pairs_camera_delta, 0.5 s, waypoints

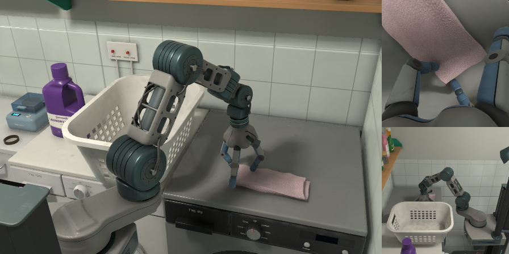R 172 129 1326, 13 87 48, -93 -7 37, 44, tips 0 -32 157, 124 0 138, 0 31 157, -124 0 138. Camera 811, -3 -86 -51

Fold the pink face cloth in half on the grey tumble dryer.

position x=+1 y=+3 z=+1 rotation rx=-0.1 ry=+0.1 rz=+0.0 grip=-16 thumb thumb_x=+0 thumb_y=+10 thumb_z=+0 index index_x=+0 index_y=+0 index_z=+0 middle middle_x=+0 middle_y=-8 middle_z=+1 ring ring_x=+0 ring_y=+0 ring_z=+0
